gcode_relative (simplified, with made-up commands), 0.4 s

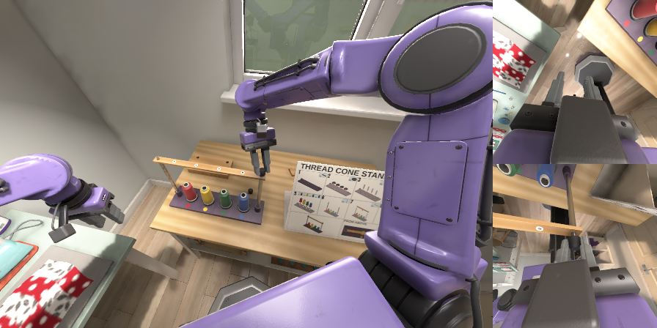R 416 -172 298, -50 0 -86, 0 -100 0, 23. L 420 283 244, 0 0 -100, -9 -100 0, 40. Base. Camera 124 -24 697, 62 -21 -76, -31 -95 0

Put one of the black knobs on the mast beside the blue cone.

T1 G91 G1 X-0.4 Y0.0 Z-2.8 A0.0 B0.0 C0.0 S0.3
